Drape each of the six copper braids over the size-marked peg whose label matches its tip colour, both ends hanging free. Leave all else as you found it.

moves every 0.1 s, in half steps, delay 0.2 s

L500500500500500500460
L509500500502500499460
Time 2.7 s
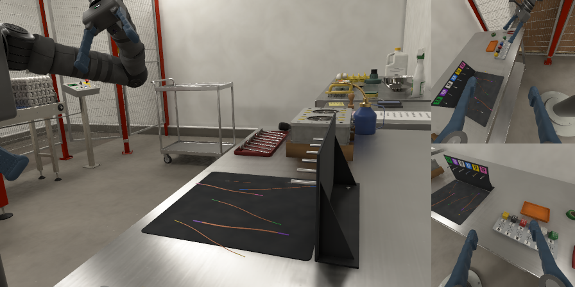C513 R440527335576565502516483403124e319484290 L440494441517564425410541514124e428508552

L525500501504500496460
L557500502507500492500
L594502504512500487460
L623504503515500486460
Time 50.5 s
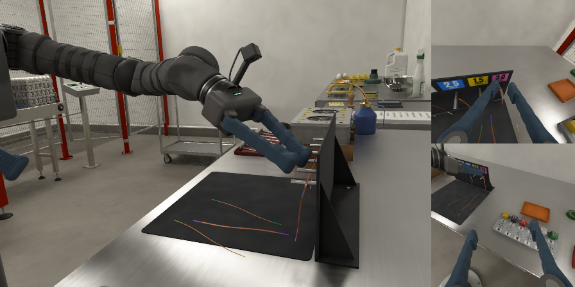C513 R440527335576565502516483403124e319484290 L527537372561550439431496428022e444510484

L467498537476468523500e498516537
L469500540477466525500e507488541
L472504541477468525500e514462545
L474508542477466525500e517446543
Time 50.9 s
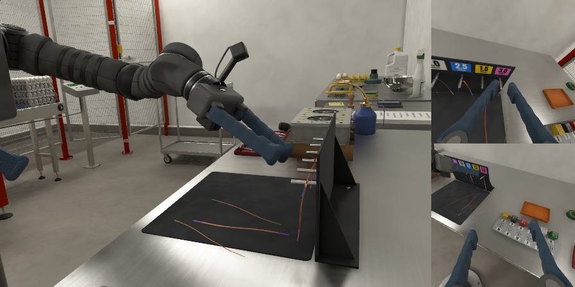C513 R440527335576565502516483403124e319484290 L521537377565551444447478418022e444512490

L475512544477468525500e516444541
L475516544478468527500e512448537
L478520545478468527500e509456531
L480522544478466527500e507464528
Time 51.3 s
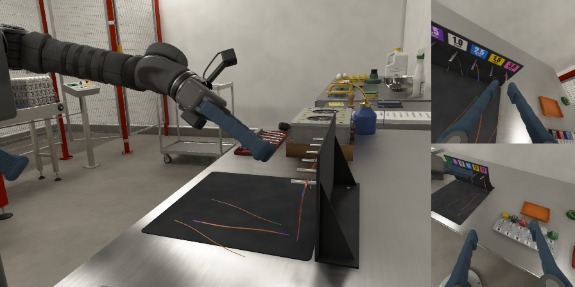C513 R440527335576565502516483403124e319484290 L516538385568554450470458414022e447504498

L481524543477466525500e504472525
L483524542479466524500e503480523
L483526542479468524500e500488522
L484528539477468525500e499496521
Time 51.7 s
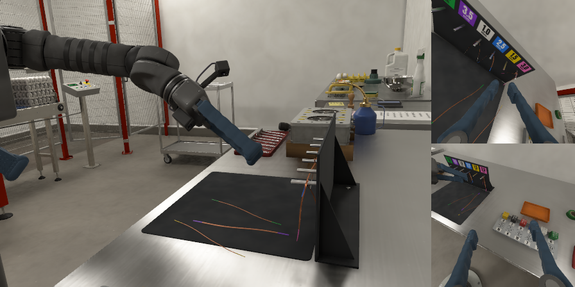C513 R440527335576565502516483403124e319484290 L514541392569557456491446416022e448499502

L486532539477468525500e499502521
L485536537478468527500e497510517
L487538536478466527500e496514515
L489538532477466525500e496520513
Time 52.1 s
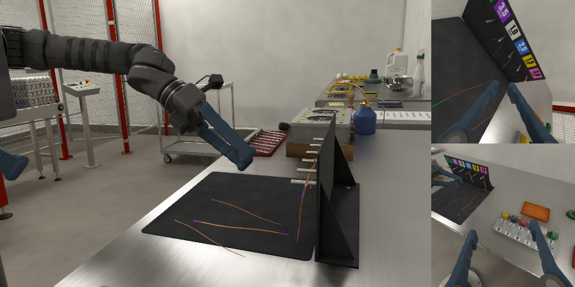C513 R440527335576565502516483403124e319484290 L511547400568563461518435426022e448499506

L489542528477466525500e494526510
L492546524477468525500e493530508
L493546521479468524500e496522504
L495546516479468524500e497510499
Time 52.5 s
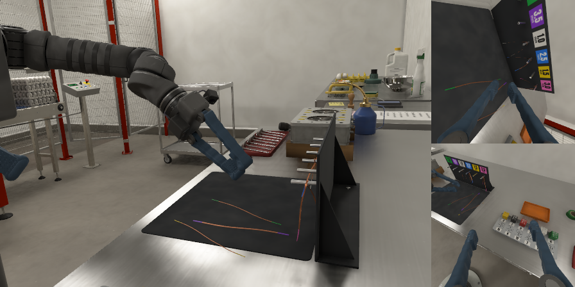C513 R440527335576565502516483403124e319484290 L509553404565567465539431439022e447503508

L496540511479468524500e500500496
L498532505481472521500e501496493
L499522503486478516500e502496495
L498512501491486509500e502496495
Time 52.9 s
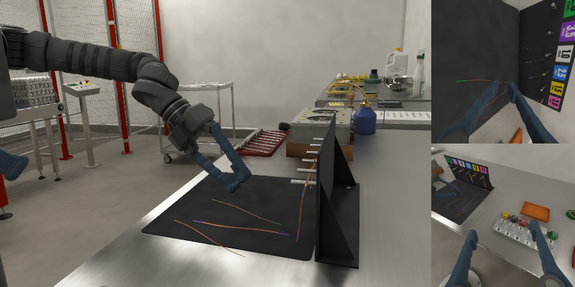C513 R440527335576565502516483403124e319484290 L508560407562572468559431457022e446504508

L497504499496494504500
L500500500
hold
hold
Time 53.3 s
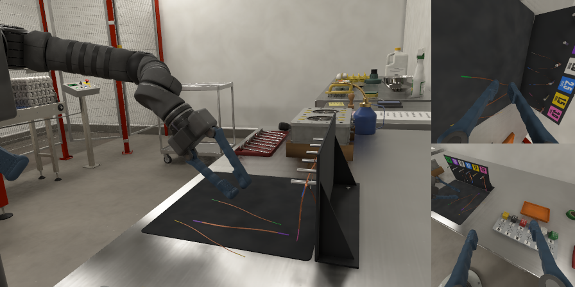C513 R440527335576565502516483403124e319484290 L508563407560574469565433466022e447504507

hold
L500512500
L500524500
L500530500
L500528500
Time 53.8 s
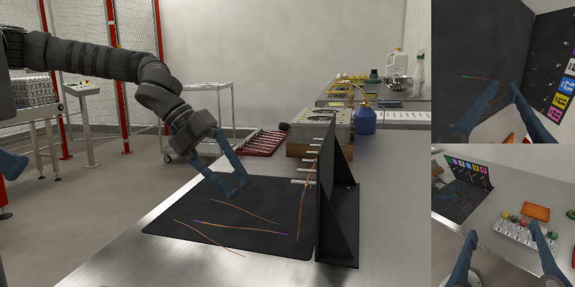C513 R440527335576565502516483403124e319484290 L508565407560574469566433466022e446505507

L500524500
L500520500501500502500
L500516500507500514500
L497514504514500529500
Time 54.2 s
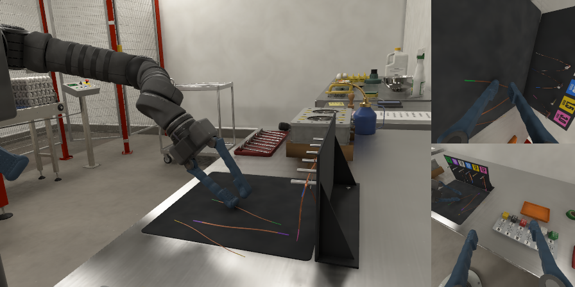C513 R440527335576565502516483403124e319484290 L508568407560574469566433466022e446507506

L493514508520500539500
L488514515523500545500
L479514524523500549500
L473514527523500549500
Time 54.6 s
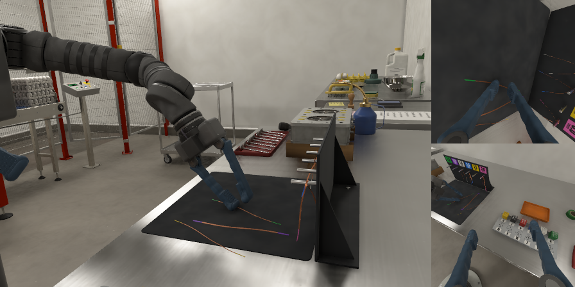C513 R440527335576565502516483403124e319484290 L508570408543588478578452459020e447503500

L471514531524500548500
L470516529524500548500
L474516524524500548500
L480516519523500545500
